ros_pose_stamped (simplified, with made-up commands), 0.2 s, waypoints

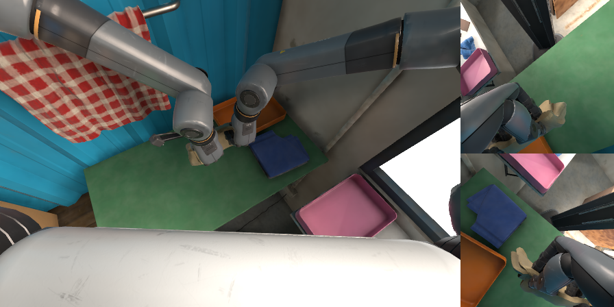R 473 0 228, 55 43 -72, -69 -26 -68, 4, tips 15 30 125, 24 49 124, 6 51 126, -13 49 121. L 406 103 232, 63 32 -71, 52 51 69, 4, tips 15 -30 124, 24 -49 125, 6 -50 125, -13 -49 121. Base. Head 2 62. Camera 114 2 741, 47 2 -88, 4 -100 0
right_pose: {position: {x: 0.4730, y: 0.0002, z: 0.2282}, orientation: {x: -0.784, y: 0.495, z: -0.126, w: 0.353}}
right_gripper: {position: 0.0036}
right_thumb: {thumb_x: 0.0153, thumb_y: 0.0296, thumb_z: 0.1248}
right_index: {index_x: 0.0236, index_y: 0.0486, index_z: 0.1243}
right_middle: {middle_x: 0.0056, middle_y: 0.0506, middle_z: 0.1257}
right_ring: {ring_x: -0.0127, ring_y: 0.0486, ring_z: 0.1215}
left_pose: {position: {x: 0.4063, y: 0.1032, z: 0.2322}, orientation: {x: 0.391, y: 0.838, z: 0.301, w: 0.232}}
left_gripper: {position: 0.0036}
left_thumb: {thumb_x: 0.0153, thumb_y: -0.0296, thumb_z: 0.1240}
left_index: {index_x: 0.0237, index_y: -0.0492, index_z: 0.1245}
left_middle: {middle_x: 0.0056, middle_y: -0.0502, middle_z: 0.1251}
left_ring: {ring_x: -0.0128, ring_y: -0.0495, ring_z: 0.1215}
base: {forward: 0.0000, left: 0.0000, turn_left: 0.000}
head: {pan: 0.035, tilt: 1.081}

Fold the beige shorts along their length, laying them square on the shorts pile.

right_pose: {position: {x: 0.4911, y: -0.0175, z: 0.2314}, orientation: {x: -0.776, y: 0.493, z: -0.136, w: 0.368}}
right_gripper: {position: 0.0000}
right_thumb: {thumb_x: 0.0214, thumb_y: 0.0688, thumb_z: 0.1082}
right_index: {index_x: 0.0216, index_y: 0.0291, index_z: 0.1145}
right_middle: {middle_x: 0.0056, middle_y: 0.0381, middle_z: 0.1189}
right_ring: {ring_x: -0.0127, ring_y: 0.0472, ring_z: 0.1208}
left_pose: {position: {x: 0.4242, y: 0.0869, z: 0.2357}, orientation: {x: 0.392, y: 0.830, z: 0.314, w: 0.244}}
left_gripper: {position: 0.0000}
left_thumb: {thumb_x: 0.0207, thumb_y: -0.0660, thumb_z: 0.1087}
left_index: {index_x: 0.0218, index_y: -0.0296, index_z: 0.1150}
left_middle: {middle_x: 0.0056, middle_y: -0.0390, middle_z: 0.1191}
left_ring: {ring_x: -0.0122, ring_y: -0.0481, ring_z: 0.1212}
head: {pan: 0.033, tilt: 1.079}
